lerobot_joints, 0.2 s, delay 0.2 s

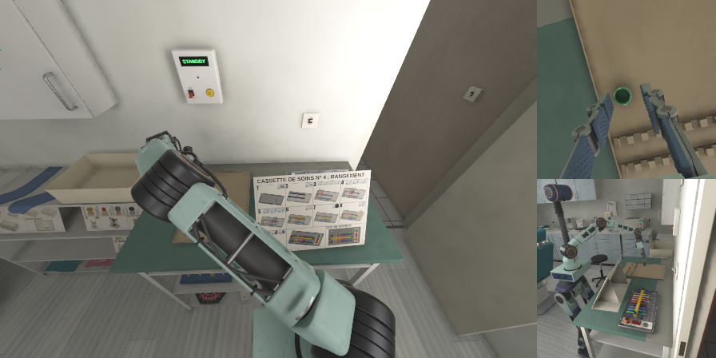R joints -60 59 -34 61 23 57 32, 566 441 103, 24 -1 -97, 0 -100 1, 41. Torso joints 421. Base. Camera 3 132 682, 72 -3 -69, -4 -100 0
{"j1.pos": -59.9, "j2.pos": 59.2, "j3.pos": -34.5, "j4.pos": 60.6, "j5.pos": 23.0, "j6.pos": 56.7, "j7.pos": 31.9, "grip.pos": 30, "t1.pos": 420.9, "forward.pos": 0.0, "left.pos": 0.0, "turn_left.pos": 0.0}

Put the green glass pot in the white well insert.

{"j1.pos": -60.0, "j2.pos": 61.5, "j3.pos": -33.6, "j4.pos": 59.8, "j5.pos": 23.5, "j6.pos": 54.8, "j7.pos": 32.8, "grip.pos": 30, "t1.pos": 420.9, "forward.pos": 0.0, "left.pos": 0.1, "turn_left.pos": 0.0}
